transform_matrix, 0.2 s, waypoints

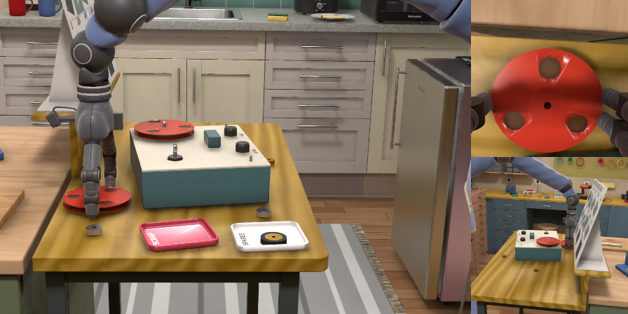R 855 144 23, 0 0 -100, 22 -97 0, 117, tips 0 -74 176, 15 66 178, -15 66 178. Base. Camera 355 1443 512, 18 -94 -29, -98 -19 2
matrix: 0.974 0.225 -0.004 0.855 0.225 -0.974 0.002 0.144 -0.003 -0.003 -1.000 0.023; gripper: 0.117; thumb: 0.000 -0.074 0.176; index: 0.015 0.066 0.178; middle: -0.015 0.066 0.178
base: 0.000 0.000 0.000

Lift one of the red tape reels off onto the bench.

matrix: 0.975 0.224 -0.002 0.855 0.224 -0.975 0.003 0.144 -0.002 -0.003 -1.000 0.020; gripper: 0.102; thumb: 0.000 -0.062 0.179; index: 0.015 0.056 0.179; middle: -0.015 0.054 0.179
